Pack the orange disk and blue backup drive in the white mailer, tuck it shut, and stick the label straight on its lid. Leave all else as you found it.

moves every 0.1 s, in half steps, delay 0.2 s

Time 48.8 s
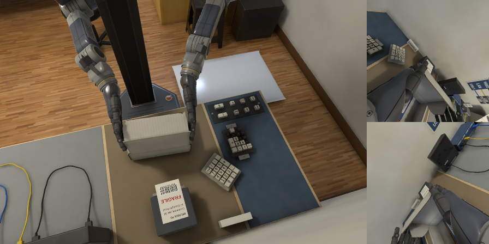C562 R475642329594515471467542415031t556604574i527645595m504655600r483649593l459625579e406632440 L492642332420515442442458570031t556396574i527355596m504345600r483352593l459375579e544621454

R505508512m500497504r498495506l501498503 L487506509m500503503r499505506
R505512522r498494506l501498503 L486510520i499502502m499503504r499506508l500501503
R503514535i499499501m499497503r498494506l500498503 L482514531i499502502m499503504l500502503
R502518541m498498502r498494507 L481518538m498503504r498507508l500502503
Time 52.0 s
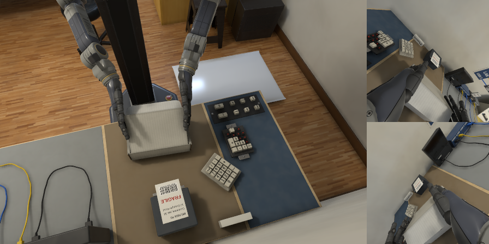C562 R472655345594524477469538413030t556604574i526644597m505654601r482643600l460623585e399627450 L490655347418525448443462573028t556396574i526359601m505347602r482357600l460377585e542618465

R493514510500478531500 L501514512511520470500e535480470
R490512511500478531500r501500500 L503512513510522471500r501503502e537476467
R488512510501478530500m496499501r501500500 L503510513510522471500r500500499e540472464
R484512510501478530500r500501498 L506512514508522470500m500501501r500498498
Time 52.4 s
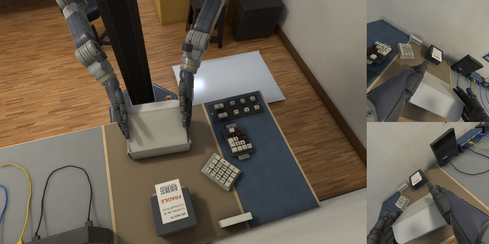C562 R471659347588547491474530408030t556604574i526644597m505653602r483643600l460623585e400629448 L490659350420547463445469578028t556396574i526359601m502347602r483360603l460377585e548615460

R482512509501478530500r499502498 L509512513508522470500m501501501r499497497e535472466
R484512510499478529500r499502498 L509510513508522470500r499497497e528476467
R485510508496478530500 L513506511507522472500m502500500r499497497e529470465
R481508506496478530500 L514502507505524476500i500497496m502499499
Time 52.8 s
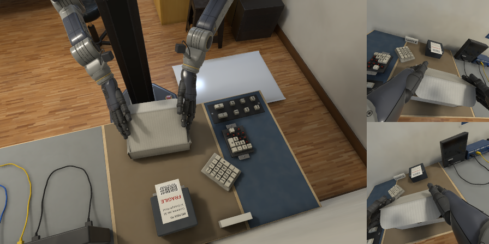C562 R467662349575566504483525405030t556604574i526644597m501653602r484643599l460623585e398631443 L492662353428566479453475585028t556396574i527359600m502347603r483359601l460377585e556609453

R481510506495476529500m503501499 L515500505503524477500r500498498
R481512506495476529500i500500499 L515496505503522477500
R483510507495480524500i500499501m503501499 L510492503503526481500i500500499r500499499
R486508506496484521500 L507492499503530486500
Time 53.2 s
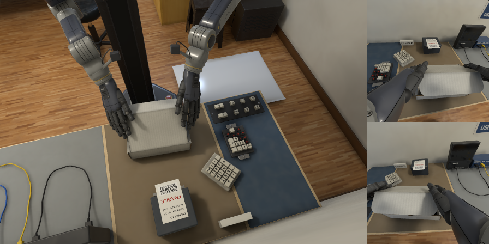C562 R463665351557581513495519402029t556604574i527644596m501652603r483645598l460623585e396633438 L496664355440580494464480591028t556396574i527359600m504347602r482356598l460377585e563601445

R487506503496488516500i499498502 L504492497504534491500
R491504500496490512500i498498503 L500488496505536494500i500496495
R493502501500492509500i498498503 L498488495504536496500
R493502501500492509500 L498486495504534496500e495414420
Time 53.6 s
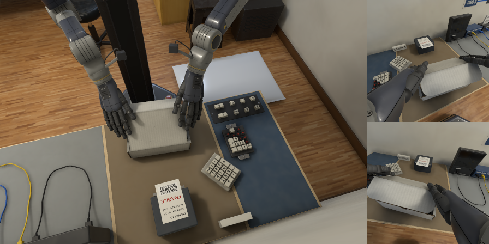C562 R459667352541590516505515401030t556604574i528645595m504653602r483645598l460623585e395634435 L499662356450586509483480597027t556396574i526361603m504347602r482355597l460377585e570586431

R493502501497492510500t499500501i499497503 L498486495504534496500e493446447
R494504504497492510500 L496486496504536496500e493480470
R494504504500492509500 L496488496504536496500e494502481
R494502504500492509500 L497490496504538496500e493512483
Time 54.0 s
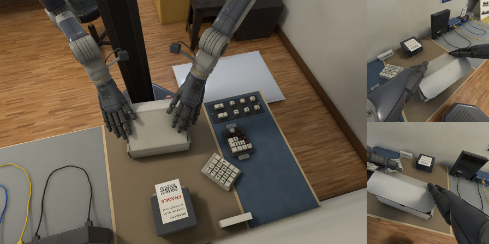C562 R458668351533593516511513401030t556604574i527644596m504653602r483645598l460623585e394635433 L499660355458587525509477597028t556396574i526360601m504347602r482355597l460377585e570569415

R495502502499494506500i499498502 L498496495501538494500e491520482
R497502501500496504500t501499500 L497500492498536490500
R496500503500496504500 L498504490498536490500
R495500502500496504500t500499500 L501504489498534490500
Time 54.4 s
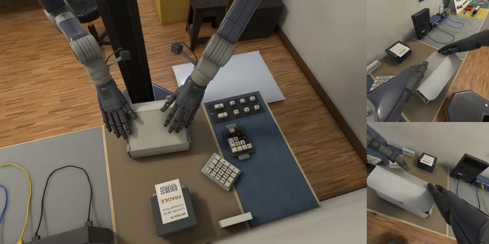C562 R456668351526595516515512402030t556604574i526644596m504653602r483645598l460623585e394635431 L499658354471588537535474590028t556396574i526360601m504347602r482355597l460377585e568570411

R496502500498498504500t499500501i500498503 L499506493497530492500
R497502501498498504500t502499501 L499508497497526492500
R496500503 L495516506e492504485
R496498500501496503500t499500500i500498502 L493520510499504497500e494506490
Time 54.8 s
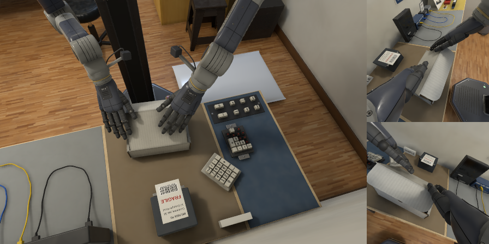C562 R456668351523596516517512402030t556603574i526643597m504653602r483645598l460623585e394635430 L500659351487590541555472579028t556396574i526359601m504347602r482355597l460377585e566573405

R491492496500488504500t497501500i500499501 L495514511500502500500e497504496
R488482492498482504500t498501500 Li501498497e498506499
R490468497498478504500i500502498 Li502498497
R497456510498478504500 Li502498496
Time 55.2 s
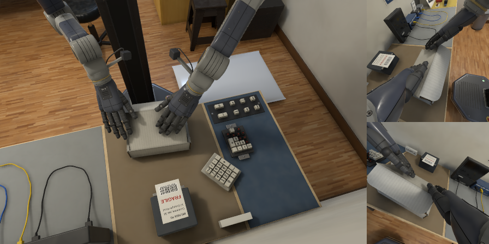C562 R455668351519597516522512403029t556603575i526642599m504653602r483645598l460623585e394636429 L500663352491591541559471575029t556396574i525358599m504346602r482355597l460377585e565574404

R517450538498484504500 Li502498496
R536450567497490505500 Li502498496m501501501
R548460584494490508500 Li502499496
R549476589491488513500 Li502499496
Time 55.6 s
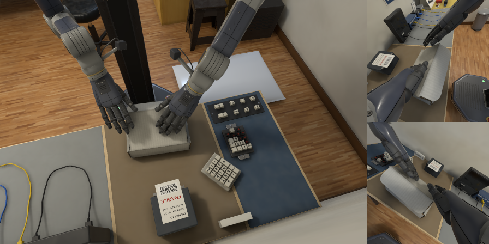C562 R455659354514597517536511407030t556604575i526644597m504653602r483645598l460623585e394636426 L500663353491591541559472575029t556396574i526357598m504346601r482355597l460377585e565574404

R546504588490484515500 Li501502499
R539526580490484515500 Li500500499
R527534563494486513500 Li499499501
R515530541496490509500 Lm501502503
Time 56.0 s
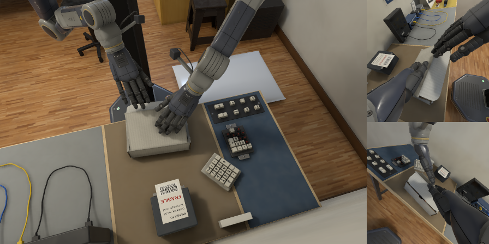C562 R465654372504599512543509410030t556604575i526644597m504653602r483645598l460623585e390637423 L500663353491591541559471575030t556396574i528357595m504346601r482355597l460377585e565574404

R505518521 Li499500502
Lm501503503
R497500501 Lm502501501
Li500501501m502501501
